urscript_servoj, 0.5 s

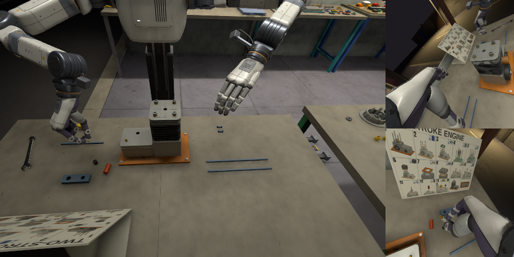R joints 68 49 -80 106 45 -80 106, 582 -214 164, 4 29 -96, 74 -65 -17, 0, tips 15 37 124, 16 56 125, 6 45 63, -10 43 55, -22 42 50. L joints 103 70 -110 109 101 -35 -13, 547 253 272, 12 -12 -98, -69 70 -17, 96, tips 15 19 119, 21 -112 121, 4 -112 122, -12 -113 118, -28 -111 98. Torso joints 728. Base. Camera 993 80 626, -69 10 -72, 9 99 5
servoj([1.1864, 0.8523, -1.3928, 1.8489, 0.7824, -1.3967, 1.8581]) # right
rq_move(255) # right
set_thumb([0.015, 0.037, 0.124]) # right
set_index([0.016, 0.056, 0.125]) # right
set_middle([0.006, 0.045, 0.063]) # right
set_ring([-0.010, 0.043, 0.055]) # right
set_little([-0.022, 0.042, 0.050]) # right
servoj([1.7982, 1.2302, -1.9147, 1.9064, 1.7667, -0.6143, -0.2272]) # left
rq_move(0) # left
set_thumb([0.015, 0.019, 0.119]) # left
set_index([0.021, -0.112, 0.121]) # left
set_middle([0.004, -0.112, 0.122]) # left
set_ring([-0.012, -0.113, 0.118]) # left
set_little([-0.028, -0.111, 0.098]) # left
set_torso([0.728])
set_base([0.000, 0.000, 0.0000])

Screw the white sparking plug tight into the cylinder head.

servoj([1.1297, 0.8603, -1.3116, 2.0822, 0.6865, -1.2142, 2.0312]) # right
set_thumb([0.016, 0.047, 0.120]) # right
set_index([0.018, 0.046, 0.122]) # right
set_middle([0.006, 0.045, 0.062]) # right
servoj([1.7980, 1.2300, -1.9151, 1.9062, 1.7657, -0.6138, -0.2269]) # left
set_little([-0.028, -0.110, 0.098]) # left
set_base([0.000, 0.000, -0.0005])
